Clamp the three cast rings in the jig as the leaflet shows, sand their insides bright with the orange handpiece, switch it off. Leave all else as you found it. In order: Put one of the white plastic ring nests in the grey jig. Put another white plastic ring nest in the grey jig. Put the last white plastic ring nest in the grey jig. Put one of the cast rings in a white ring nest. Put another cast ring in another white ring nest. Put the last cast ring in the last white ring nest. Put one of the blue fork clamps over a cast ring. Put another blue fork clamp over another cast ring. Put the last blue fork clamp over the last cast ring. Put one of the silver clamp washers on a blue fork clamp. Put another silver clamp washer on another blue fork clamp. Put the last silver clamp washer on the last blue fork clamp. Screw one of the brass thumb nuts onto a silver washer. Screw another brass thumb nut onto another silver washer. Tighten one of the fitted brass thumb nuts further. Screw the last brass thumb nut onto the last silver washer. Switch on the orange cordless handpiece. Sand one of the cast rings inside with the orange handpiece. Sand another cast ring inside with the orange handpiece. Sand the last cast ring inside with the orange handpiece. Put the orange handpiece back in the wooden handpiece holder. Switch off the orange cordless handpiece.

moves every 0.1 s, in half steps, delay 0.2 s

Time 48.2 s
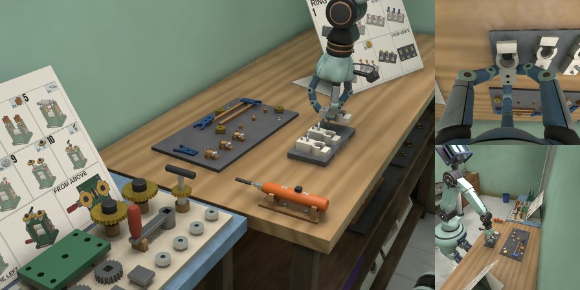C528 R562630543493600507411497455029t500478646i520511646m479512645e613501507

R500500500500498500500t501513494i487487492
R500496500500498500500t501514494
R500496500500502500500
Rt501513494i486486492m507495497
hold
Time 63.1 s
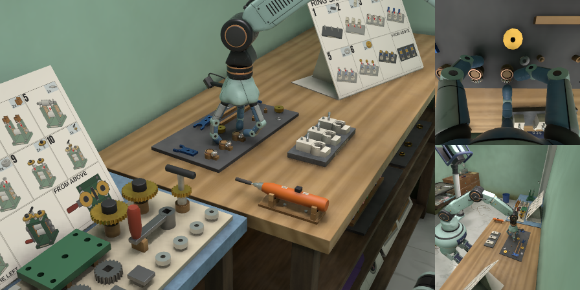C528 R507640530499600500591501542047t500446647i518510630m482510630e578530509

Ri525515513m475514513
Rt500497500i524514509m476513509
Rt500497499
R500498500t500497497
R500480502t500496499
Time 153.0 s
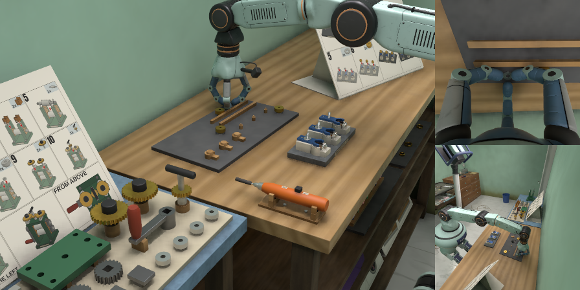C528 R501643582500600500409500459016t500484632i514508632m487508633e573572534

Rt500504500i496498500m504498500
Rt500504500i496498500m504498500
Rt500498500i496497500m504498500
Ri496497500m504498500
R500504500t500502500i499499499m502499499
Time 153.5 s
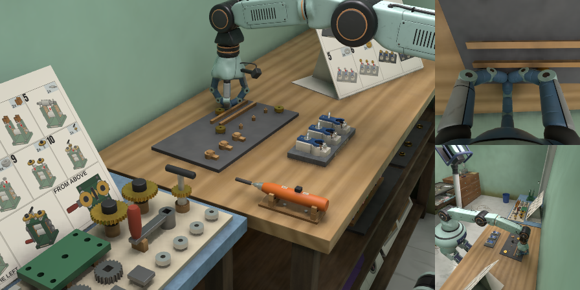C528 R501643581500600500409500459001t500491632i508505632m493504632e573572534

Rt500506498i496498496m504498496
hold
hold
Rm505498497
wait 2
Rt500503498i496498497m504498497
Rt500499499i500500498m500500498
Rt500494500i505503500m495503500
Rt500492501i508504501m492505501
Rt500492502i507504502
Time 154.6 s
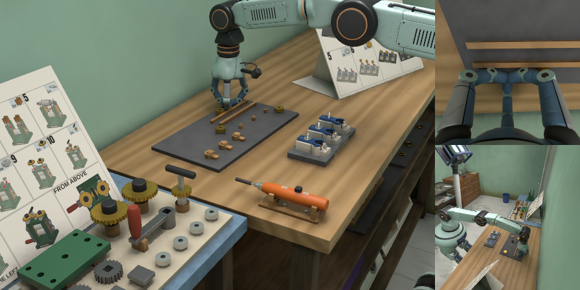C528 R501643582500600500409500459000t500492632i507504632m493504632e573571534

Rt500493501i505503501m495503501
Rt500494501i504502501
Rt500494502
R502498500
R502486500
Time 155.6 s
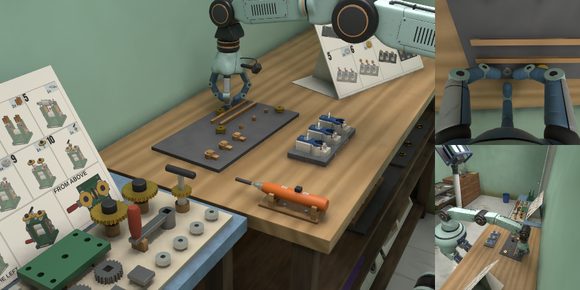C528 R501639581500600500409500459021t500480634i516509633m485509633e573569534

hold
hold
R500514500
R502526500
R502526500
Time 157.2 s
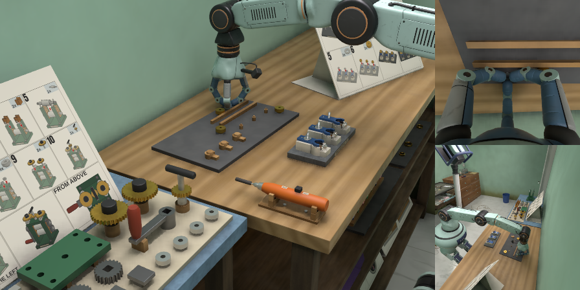C528 R501643581500600500409500459007t500489632i510506632m489506633e573571534

Rt500499500i498499500m502499498
Rt500503500i499499499m505497498
Rt500504499i498499498m507496497
hold
Rt500503499i497498498
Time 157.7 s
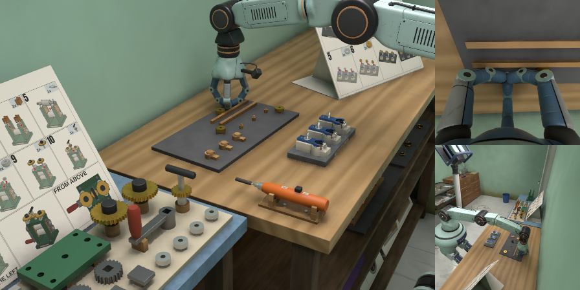C528 R501643581500600500409500459003t500490632i505503632m490506633e573570534

hold
hold
R500496500i498499499m503498498
R500490500
R500482500t500499500i501500500m500500499
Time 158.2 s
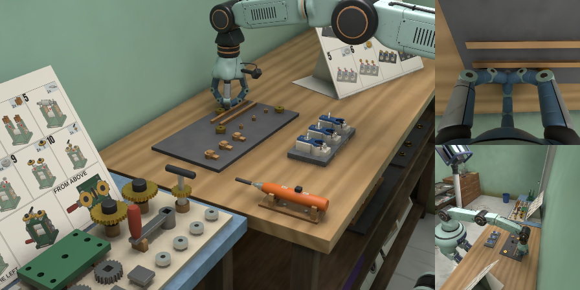C528 R501643581500600500409500459000t500492632i505503631m493504632e573570534

R502478500t500494501i506503501m495503500
R502486498t500490501i509505501m492505500
Ri508505501
R500500500
hold
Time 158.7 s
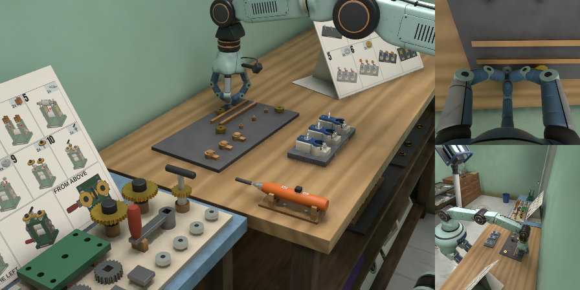C528 R501640581500600500409500459010t500486633i510506632m489507632e574567534

hold
Ri501500500
R500502500
R504510498
R506516495
R504516498
R502514500
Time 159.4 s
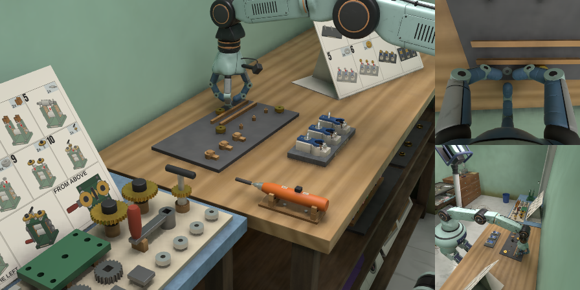C528 R501641581500600500409500459020t500482633i516509633m485509632e574566534

R502510500
hold
hold
hold
R500506500
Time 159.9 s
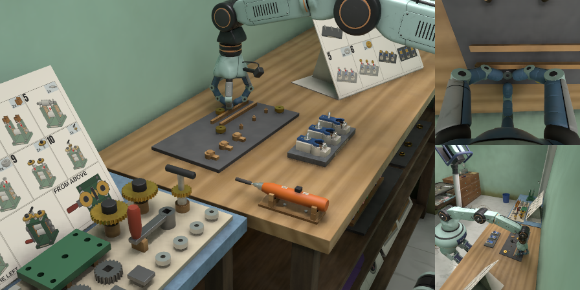C528 R502642581500600500409500459020t500483632i515509632m485509632e574565534

Rt500498501
R500504500
hold
Ri501500500
R500502500
Ri502500500
Rt500498502
Ri501500501
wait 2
R500474500t500485501i512506500m489506500
R502452500502502500500t500476506i527514512m479512512
R507456507506520499500t500477512i519511512m483510512
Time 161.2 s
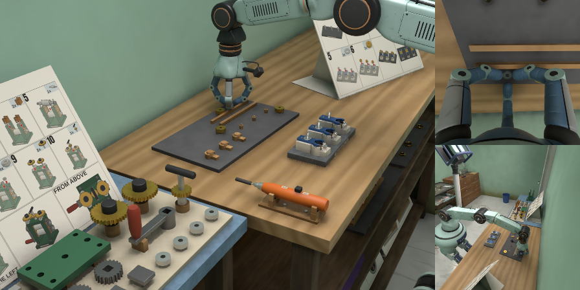C528 R502642581500600500409500459020t500482633i516509633m485509632e574565534

R512478515508540499500t500488511i511507510m487507511
R514488521512554497500t500497506
R514492521514556495500
R512494517510546495500
R509498511506532497500t500499500
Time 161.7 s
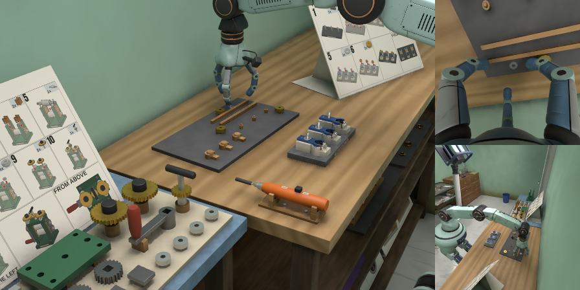C528 R504634584502600506401503484072t500456647i539522646m463521646e575559533

R505500506504516498500
R502500502
hold
hold
R498510500500502500500
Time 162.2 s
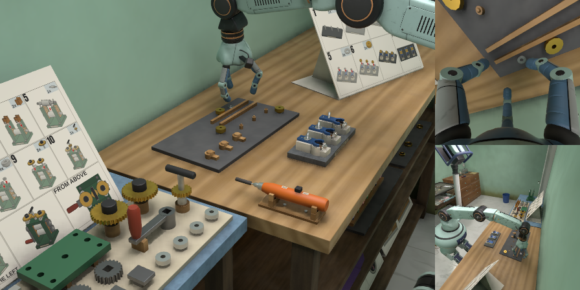C528 R506633586507599510401506509072t500456647i539522647m462522647e574561533

R498522498
R498524498
R500518500
R505512506
R507504511
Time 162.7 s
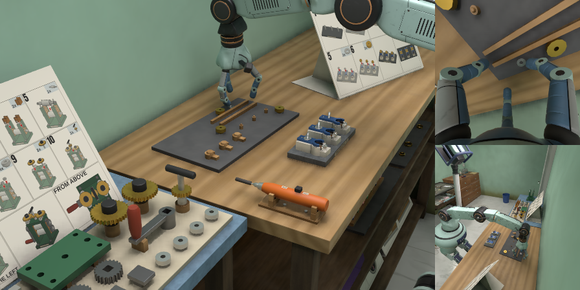C528 R506636586507599510401506510072t500456647i539522647m462522647e574563533

R508500515
R509500513
R509500513
R509500513
hold
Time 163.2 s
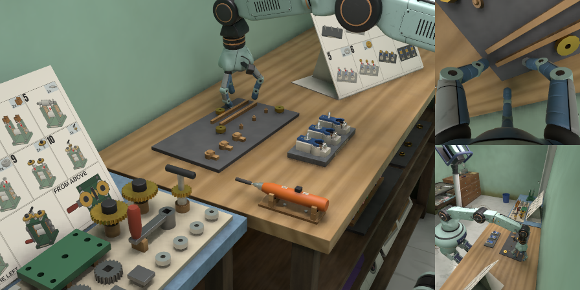C528 R508638589507599510401506510072t500456647i539522647m462522647e575563535

hold
R500500500
hold
hold
R495498494
R491494489
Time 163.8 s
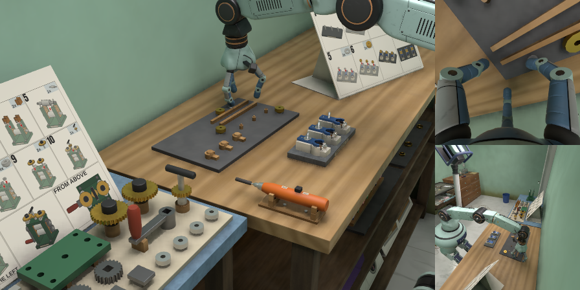C528 R509638591507599510401506510072t500456647i538522647m462522647e575563535

R488496481
R485500475
R490504483
R495506494
R500506500
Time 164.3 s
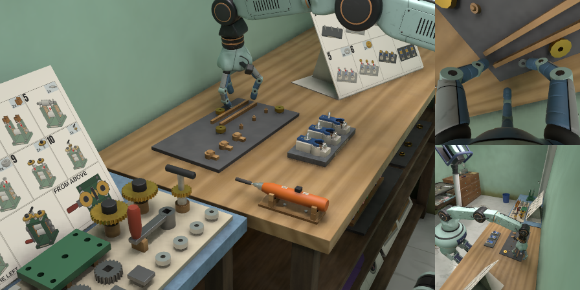C528 R506637586507599510401506510072t500456647i538522647m462522647e574563533

hold
R503500506
R507500511
R509502513
R509500513
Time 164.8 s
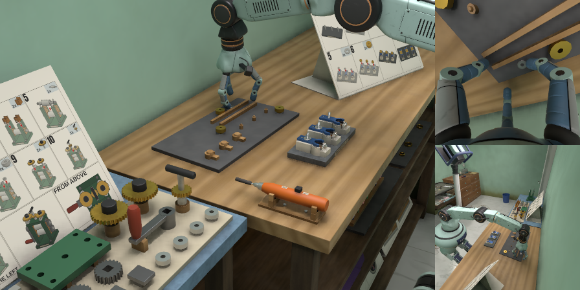C528 R506638587507599510401506510072t500456647i538522647m462522647e574563533

R509500513
R507500513i499500500
R505500510
hold
hold
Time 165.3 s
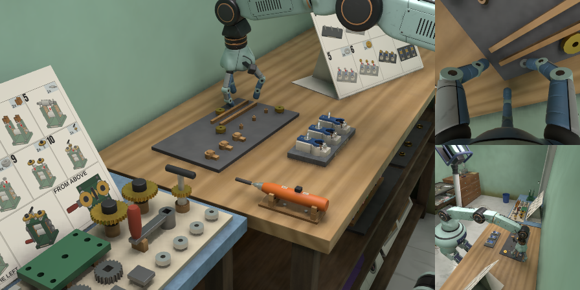C528 R509638590507599510401506510072t500456647i538522647m462522647e575563535

hold
R500502498
R500502500
R505500506
R507500509
R509502513
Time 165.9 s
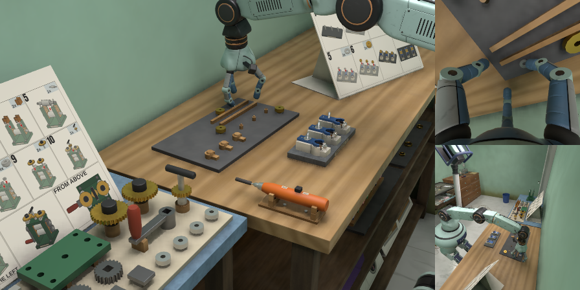C528 R509638591507599510401506510072t500456647i538522646m462522647e575563535

R509502513
R509500513
R507500511
R505502508
hold
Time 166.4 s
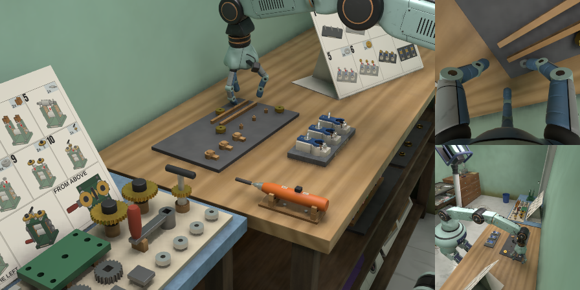C528 R511638594507599510401506510072t500456647i538522647m462522647e576563537

hold
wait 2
R504500504
R507500509i499499500
R509502513
R509502513
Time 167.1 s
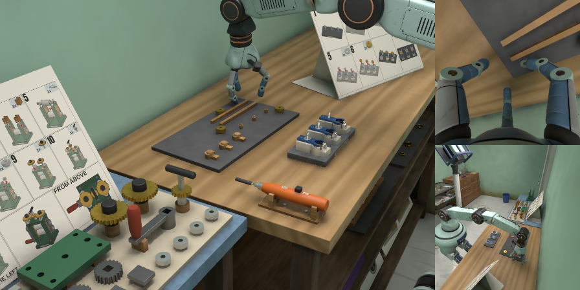C528 R512638595507599510401506510072t500456647i538522647m462522647e577563537

R509500513
R507500513
hold
hold
hold
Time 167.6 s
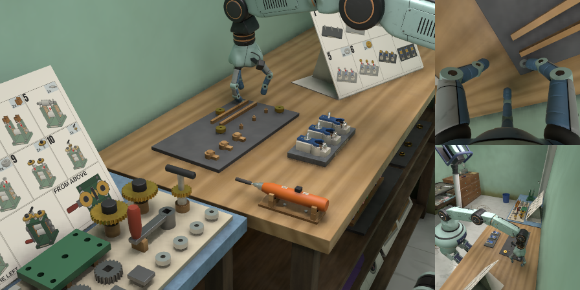C528 R514638598507599510401506510072t500456647i538522646m462522647e578564539

R500490498
R497480494500500502500t500504495i495497493m505497493
R493486489496500504500t500509491i490494486m510494485
R488500483492500505500t500512487i491495488m509495487
R486508481490500505500t500511491i491495493m509495493
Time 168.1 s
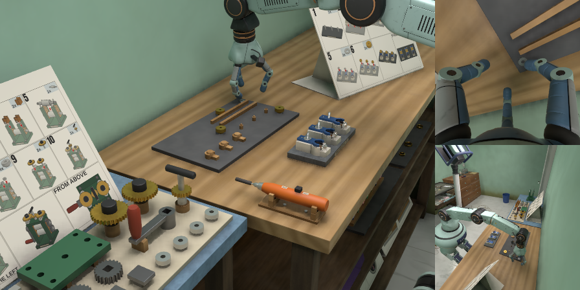C528 R514636598506599510401505510063t500459644i534519642m466519643e578562539

R486508481491500507500t500507495i491495498m509495498
R488508481493498507500t500504499i495497500m505497500
R488506483493498507500t500503500i496498500m505498500
R493504489494500505500t500505500
Rt500500499i496498498m504498498
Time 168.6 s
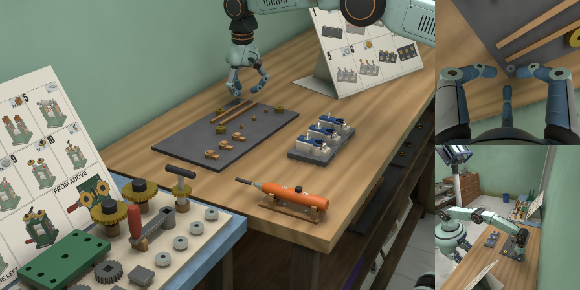C528 R511638592501600502400501509035t500473633i521512633m479512633e578562539

Rt500500498i494497497m505497497
Rt500501499i499499499m501499499
Rt500504499i498499499m502498499
Rt500505501i500500502m499500502
Rt500500501i500500501m499500501
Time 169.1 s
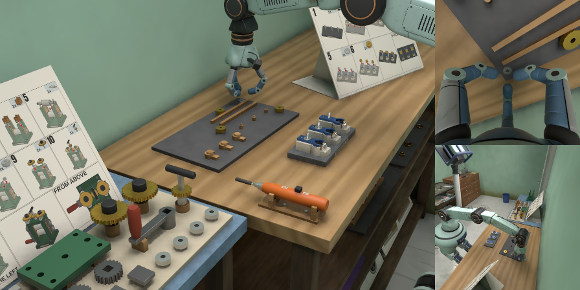C528 R510638591499600500400499509026t500476632i517510631m484510631e578561539

Rt500502499i497498499m503499499
Rt500501500i499499500m501500500
Rt500503499i497498498m503498498
Rt500501500i500500501m500500501
Rt500501501i502501501m498501501
hold
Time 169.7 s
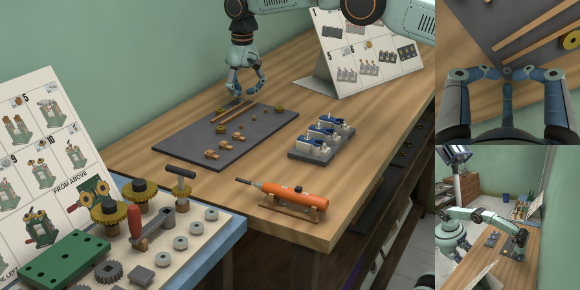C528 R510638591499600500400499509021t500479632i515509632m485509631e578561539

Rt500500501
R498502500
R498514500
R500526500498500498500
R500528500
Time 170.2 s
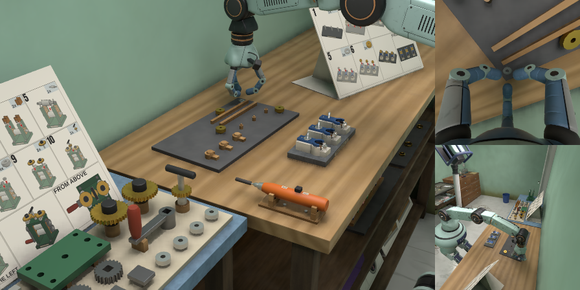C528 R510638591499600500400499509023t500481633i517509632m483510632e578562539

R500520502
R500510500
hold
R500502500
Rt500505500i496498500m504498500
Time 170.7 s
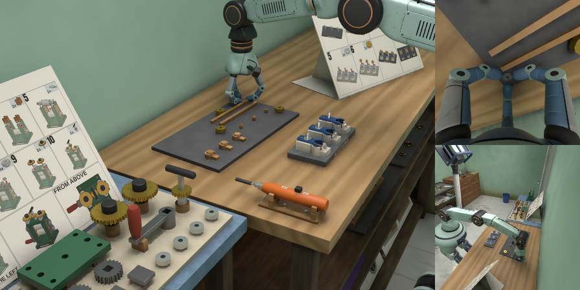C528 R510644591500600499400500509023t500481633i517509632m483510632e578566539

hold
Rt500505500i496498500
Rt500504500i496498500m504498500
Rt500504500i496498500m504498500
Rt500504500i496498500m504498500
Rt500501498i498499498m502499498
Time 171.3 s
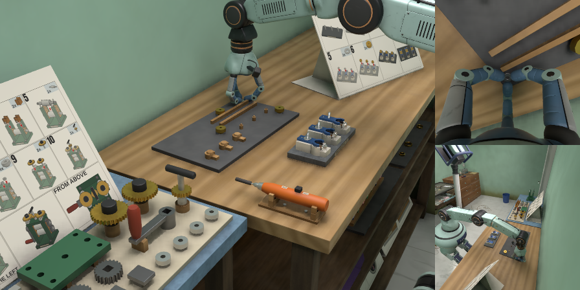C528 R510644591500600499400500509012t500486632i512507632m487508632e578566539

Rt500503497i495497496m504497496
hold
Rt500503498
hold
hold
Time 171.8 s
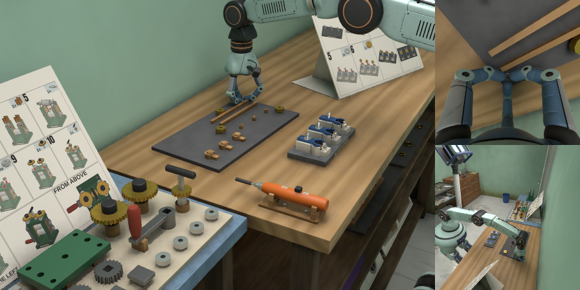C528 R510643591500600499400500509012t500487633i512507633m488507633e578566539

R500490500
R504478498
R520468480
R542464461
R562466441
R573476430
